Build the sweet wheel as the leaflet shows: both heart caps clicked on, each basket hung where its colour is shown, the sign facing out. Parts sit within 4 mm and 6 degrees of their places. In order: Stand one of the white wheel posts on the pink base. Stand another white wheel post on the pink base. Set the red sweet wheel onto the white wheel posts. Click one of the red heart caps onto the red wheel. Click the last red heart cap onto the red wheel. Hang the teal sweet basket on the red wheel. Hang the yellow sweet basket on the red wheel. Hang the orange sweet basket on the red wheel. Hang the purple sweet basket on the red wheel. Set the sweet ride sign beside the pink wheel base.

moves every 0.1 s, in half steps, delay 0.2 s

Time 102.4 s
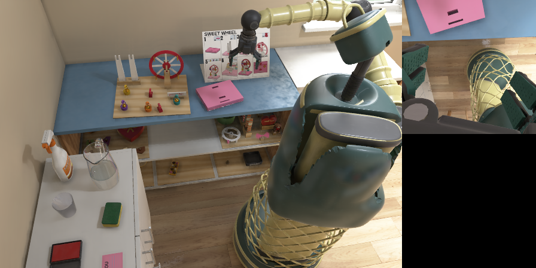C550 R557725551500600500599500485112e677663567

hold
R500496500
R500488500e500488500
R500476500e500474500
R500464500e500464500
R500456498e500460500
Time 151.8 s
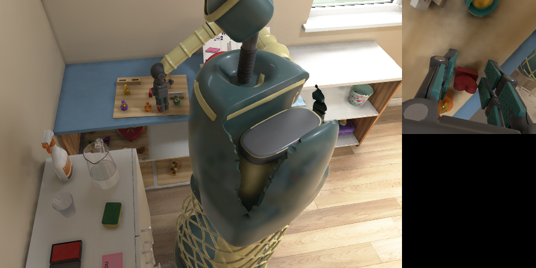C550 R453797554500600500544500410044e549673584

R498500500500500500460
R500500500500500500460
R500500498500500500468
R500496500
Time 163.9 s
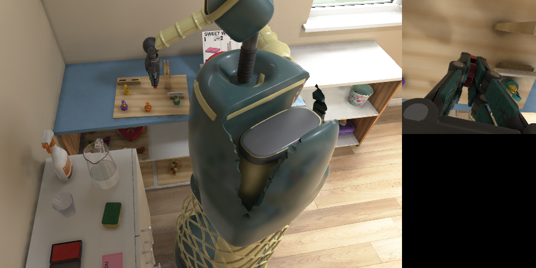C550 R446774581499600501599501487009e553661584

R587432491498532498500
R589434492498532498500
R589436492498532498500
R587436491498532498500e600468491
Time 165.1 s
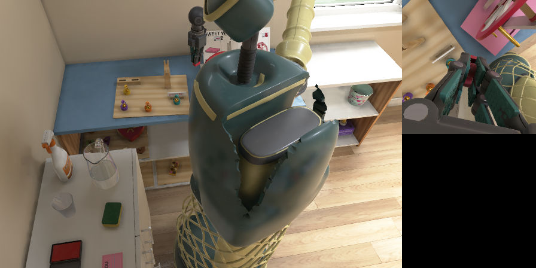C550 R505732576499600501567501425009e620638574

R603492499498530498500e609534455
R600516501498528498500e601550457
R588544501498524498500
R570562500500518498500
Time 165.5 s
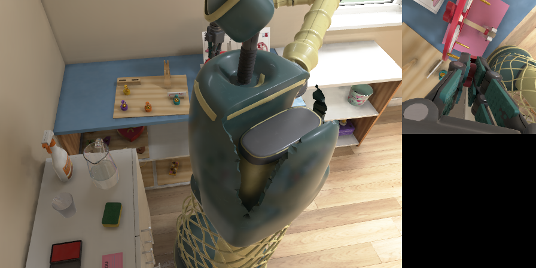C550 R527729576499600500549500413009e644645564

R542562499500512498500
R518550498500506498500
R504530498
R500514498
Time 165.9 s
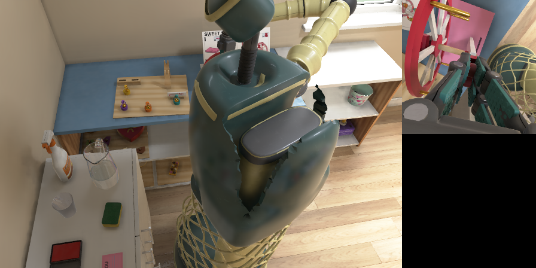C550 R538742576500600499540499408009e652652561

hold
hold
hold
R496500500
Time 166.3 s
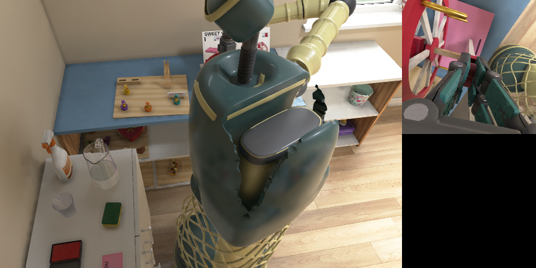C550 R538744576500600500540500408009e652653561

hold
R498504498
R500510496498502500500
R500512496
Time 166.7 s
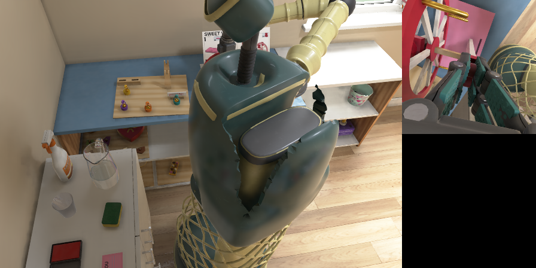C550 R538744576500600500540499408009e652653561

R500512498
R498512498
R498512498
R498512500
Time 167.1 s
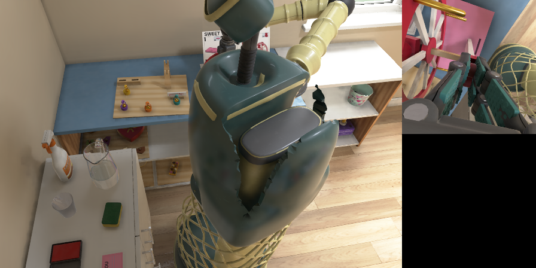C550 R538747576501600499539499408009e651653562

R500514500
R502518498
R502522498
R500530500
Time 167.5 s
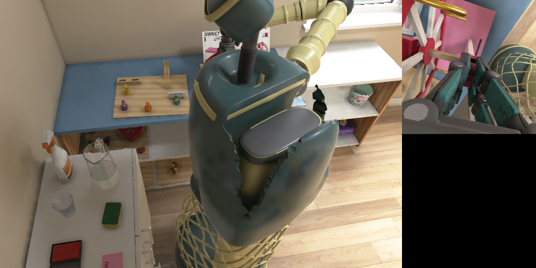C550 R538749576500600499539499408009e651653562

R500534500
R502534500
R502526498
R502518498
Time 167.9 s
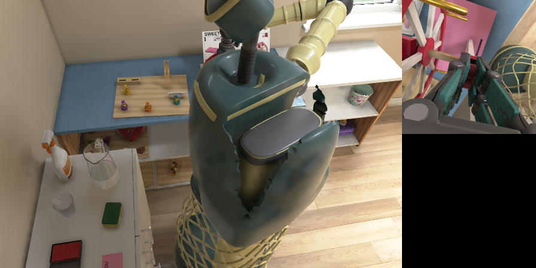C550 R537750576500600500539499408010e650653563

R502510500
R502502500
R502494498
R500492498
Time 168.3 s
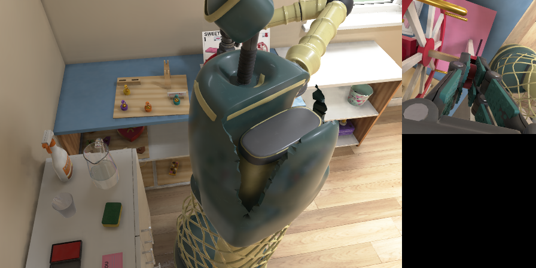C550 R538750576500600499539499408009e651654562

R500494498
R500496498
hold
hold
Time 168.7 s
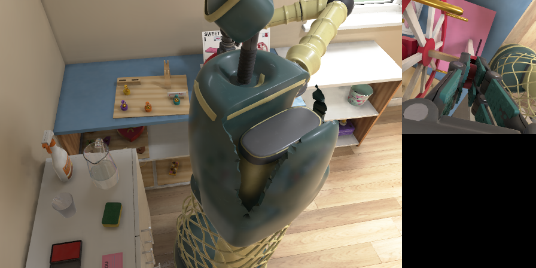C550 R538749576500600499539499408009e651654562

R500502498
R500504498500500498514
R498504498
hold
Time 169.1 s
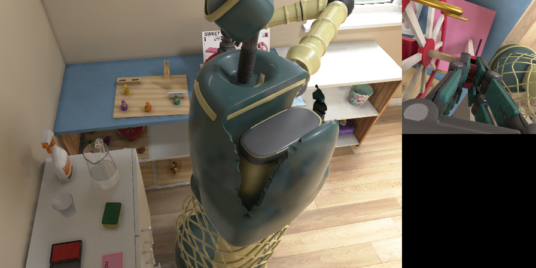C550 R538750576500600499539499408016e651654562

hold
R500496500
R498476500
R498454498e511498491
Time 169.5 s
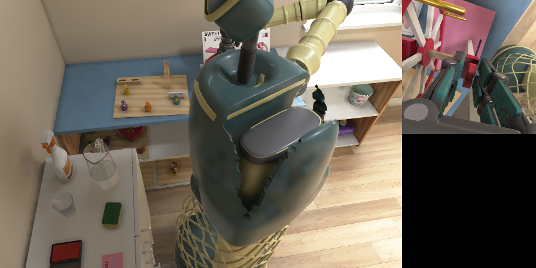C550 R538750576501600499539499408024e651653562

R494444495500498500500
R487444495500496498500
R461448486503488492500
R436452475505480488503
